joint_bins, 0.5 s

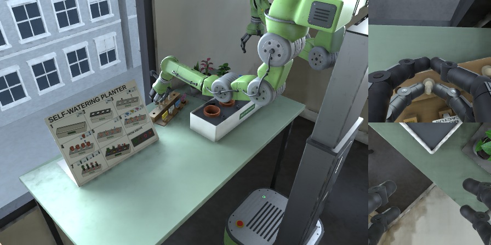R joints 20 -10 88 38 112 157 47, 489 -348 1035, 0 -1 -100, 71 71 -1, 77, tips 18 -46 147, 18 47 147, -18 47 147, -18 -47 147. L joints 1 8 49 38 156 83 -115, 680 208 887, 42 0 -91, 0 -100 0, 0, tips 18 7 146, 18 -7 146, -18 -12 147, -18 11 147. Torso joints 765. Base. Camera -309 1069 1744, 54 -58 -61, -73 -68 0

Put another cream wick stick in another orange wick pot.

128 128 128 128 128 128 128 156 128 128 128 128 128 128 128 128 128 128 128 128 127 120 150 136 117 155 119 0 128 128 128 128 128 128 128 128 128 128 128 128 128 128 128 128
